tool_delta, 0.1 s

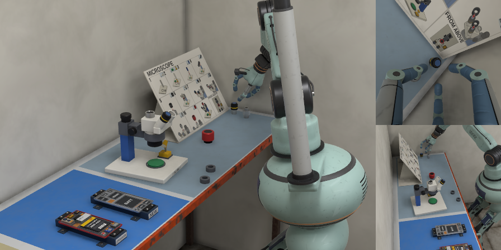R 216 827 2449, -44 83 35, 23 -28 93, 49, tips 0 -33 146, 28 16 147, -28 16 147. Base. Camera 1683, 0 37 93, 100 1 0

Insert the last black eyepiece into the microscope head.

R500501504499500501501t500500500i500500500m499500500 B500500500
